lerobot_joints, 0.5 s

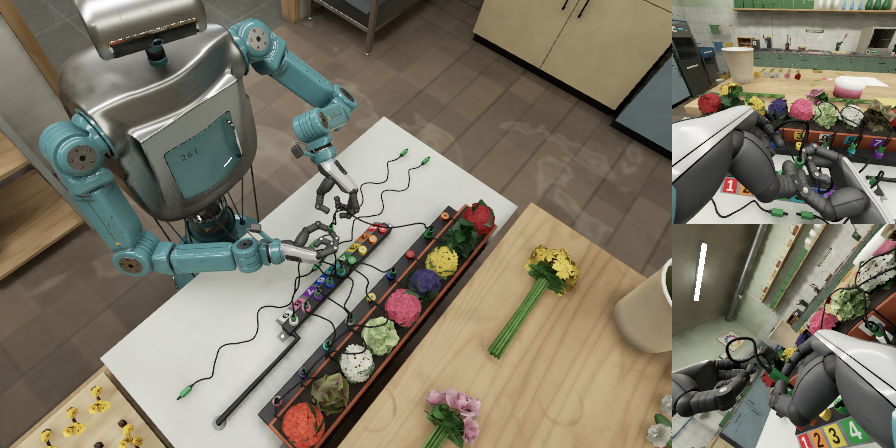R joints 23 10 -40 95 83 -7 32, 499 84 1027, 8 98 15, 100 -9 2, 2, tips 18 34 106, 18 57 108, 6 45 62. L joints 44 33 -40 133 23 -89 98, 488 94 1060, 28 -61 -74, -90 -43 0, 12, tips 17 -28 106, 18 -66 108, 7 -44 74. Torso joints 337. Base. Camera 808 -325 1945, -30 40 -87, 74 67 5
{"right_j1.pos": 22.7, "right_j2.pos": 10.0, "right_j3.pos": -40.5, "right_j4.pos": 94.8, "right_j5.pos": 82.5, "right_j6.pos": -7.0, "right_j7.pos": 31.5, "right_grip.pos": 2, "right_thumb_x.pos": 17.6, "right_thumb_y.pos": 34.3, "right_thumb_z.pos": 106.3, "right_index_x.pos": 18.4, "right_index_y.pos": 57.1, "right_index_z.pos": 107.6, "right_middle_x.pos": 6.3, "right_middle_y.pos": 45.3, "right_middle_z.pos": 62.5, "left_j1.pos": 43.6, "left_j2.pos": 33.0, "left_j3.pos": -40.0, "left_j4.pos": 132.6, "left_j5.pos": 22.6, "left_j6.pos": -88.9, "left_j7.pos": 97.8, "left_grip.pos": 13, "left_thumb_x.pos": 17.4, "left_thumb_y.pos": -27.6, "left_thumb_z.pos": 106.3, "left_index_x.pos": 17.6, "left_index_y.pos": -66.3, "left_index_z.pos": 107.5, "left_middle_x.pos": 6.6, "left_middle_y.pos": -43.8, "left_middle_z.pos": 74.2, "t1.pos": 336.8, "forward.pos": 0.0, "left.pos": 0.0, "turn_left.pos": 0.0}

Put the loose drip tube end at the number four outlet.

{"right_j1.pos": 22.7, "right_j2.pos": 10.0, "right_j3.pos": -40.5, "right_j4.pos": 94.8, "right_j5.pos": 82.4, "right_j6.pos": -7.0, "right_j7.pos": 31.6, "right_grip.pos": 0, "right_thumb_x.pos": 20.1, "right_thumb_y.pos": 51.3, "right_thumb_z.pos": 96.3, "right_index_x.pos": 22.4, "right_index_y.pos": 41.3, "right_index_z.pos": 97.5, "right_middle_x.pos": 6.4, "right_middle_y.pos": 45.3, "right_middle_z.pos": 62.4, "left_j1.pos": 42.9, "left_j2.pos": 31.8, "left_j3.pos": -41.7, "left_j4.pos": 131.1, "left_j5.pos": 19.8, "left_j6.pos": -87.6, "left_j7.pos": 97.7, "left_grip.pos": 13, "left_thumb_x.pos": 17.3, "left_thumb_y.pos": -27.7, "left_thumb_z.pos": 106.3, "left_index_x.pos": 17.6, "left_index_y.pos": -66.2, "left_index_z.pos": 107.5, "left_middle_x.pos": 6.5, "left_middle_y.pos": -43.2, "left_middle_z.pos": 73.7, "t1.pos": 336.8, "forward.pos": 0.1, "left.pos": 0.0, "turn_left.pos": 0.0}
